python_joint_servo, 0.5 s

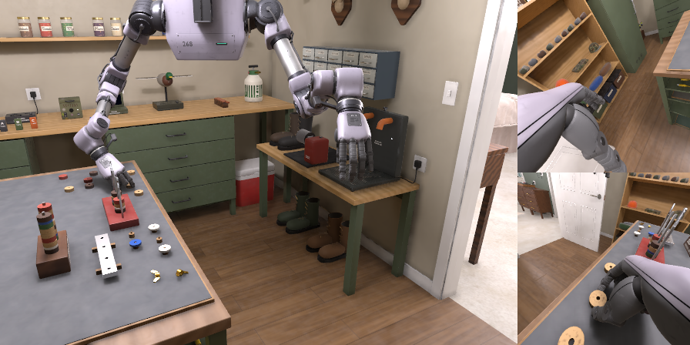R joints -35 37 107 76 -56 -42, 192 -302 26, -31 30 -90, 76 65 -4, 15, tips 16 25 125, 22 66 126, 5 44 74, -11 40 66, -27 37 59. L joints 24 25 91 25 -78 0, 592 424 254, 0 0 -100, -100 0 0, 96, tips 15 12 123, 26 -105 124, 5 -106 125, -16 -106 122, -40 -102 103. Torso joints 754. Base. Camera 1496 253 584, -93 -4 -36, -5 100 0
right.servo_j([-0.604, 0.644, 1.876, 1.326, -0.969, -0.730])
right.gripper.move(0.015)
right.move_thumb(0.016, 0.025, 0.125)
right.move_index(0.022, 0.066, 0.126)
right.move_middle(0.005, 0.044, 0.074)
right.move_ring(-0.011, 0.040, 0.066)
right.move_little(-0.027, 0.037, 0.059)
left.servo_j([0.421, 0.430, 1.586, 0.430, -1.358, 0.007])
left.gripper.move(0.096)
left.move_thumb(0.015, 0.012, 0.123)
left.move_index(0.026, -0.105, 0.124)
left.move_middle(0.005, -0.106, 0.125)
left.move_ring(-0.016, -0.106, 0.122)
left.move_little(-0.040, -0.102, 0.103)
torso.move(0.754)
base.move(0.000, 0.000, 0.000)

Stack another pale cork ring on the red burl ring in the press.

right.servo_j([-0.605, 0.706, 1.891, 1.373, -0.952, -0.709])
right.gripper.move(0.000)
right.move_thumb(0.016, 0.031, 0.123)
right.move_index(0.022, 0.062, 0.124)
right.move_middle(0.005, 0.044, 0.069)
right.move_ring(-0.011, 0.040, 0.061)
right.move_little(-0.027, 0.037, 0.056)
left.servo_j([0.422, 0.429, 1.585, 0.429, -1.359, 0.007])
